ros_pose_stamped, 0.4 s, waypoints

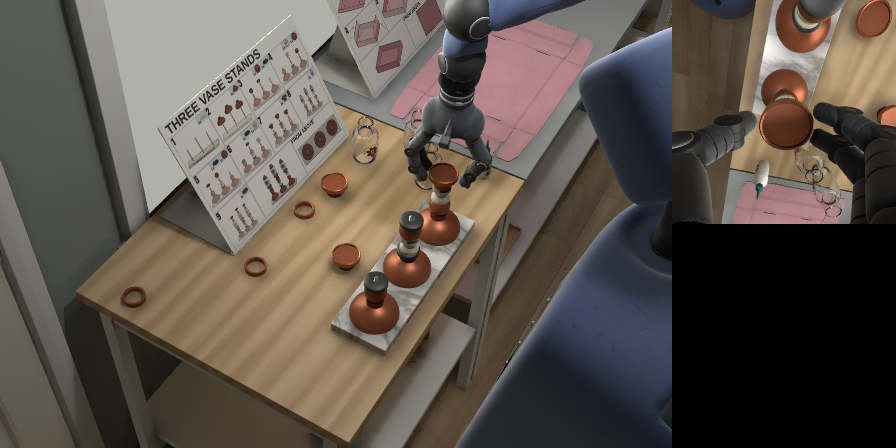R 605 -312 181, 0 1 -100, 88 47 1, 57, tips 0 -40 177, 15 39 178, -15 39 178. Base. Camera -178 660 1399, 50 -45 -74, -66 -75 1
pose: {position: {x: 0.6051, y: -0.3120, z: 0.1813}, orientation: {x: -0.516, y: -0.857, z: -0.006, w: 0.002}}
gripper: {position: 0.0568}
thumb: {thumb_x: 0.0000, thumb_y: -0.0401, thumb_z: 0.1769}
index: {index_x: 0.0152, index_y: 0.0392, index_z: 0.1778}
middle: {middle_x: -0.0152, middle_y: 0.0391, middle_z: 0.1779}
base: {forward: 0.0000, left: 0.0000, turn_left: 0.000}

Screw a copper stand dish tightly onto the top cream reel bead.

pose: {position: {x: 0.6063, y: -0.3133, z: 0.1818}, orientation: {x: -0.157, y: -0.988, z: -0.008, w: 0.009}}
gripper: {position: 0.0573}
thumb: {thumb_x: 0.0000, thumb_y: -0.0406, thumb_z: 0.1769}
index: {index_x: 0.0152, index_y: 0.0397, index_z: 0.1778}
middle: {middle_x: -0.0152, middle_y: 0.0387, middle_z: 0.1779}
